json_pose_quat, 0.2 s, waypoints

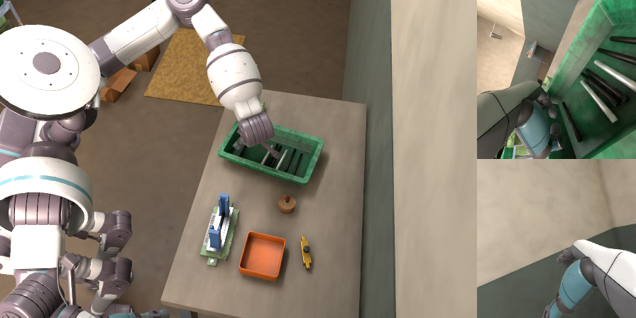R 405 -606 328, 85 4 -53, 27 -90 35, 119, tips 21 -14 152, 30 130 154, 6 130 155. L 636 114 38, -45 26 -86, -50 -87 0, 4, tips 24 -41 133, 27 -76 135, 9 -54 93. Base. Camera 487 -842 1122, 10 62 -78, 99 -15 0
{"right": {"position": [0.405, -0.606, 0.328], "rotation": [0.089, 0.851, 0.206, 0.475], "gripper": 0.119, "thumb": [0.021, -0.014, 0.152], "index": [0.030, 0.130, 0.154], "middle": [0.006, 0.130, 0.155]}, "left": {"position": [0.636, 0.114, 0.038], "rotation": [0.069, -0.931, 0.248, 0.259], "gripper": 0.004, "thumb": [0.024, -0.041, 0.133], "index": [0.027, -0.076, 0.135], "middle": [0.009, -0.054, 0.093]}, "base": [0.000, 0.000, 0.000]}

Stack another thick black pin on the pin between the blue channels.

{"right": {"position": [0.404, -0.606, 0.328], "rotation": [0.089, 0.850, 0.206, 0.476]}, "left": {"position": [0.636, 0.113, 0.032], "rotation": [0.069, -0.932, 0.250, 0.255], "thumb": [0.024, -0.040, 0.133]}}
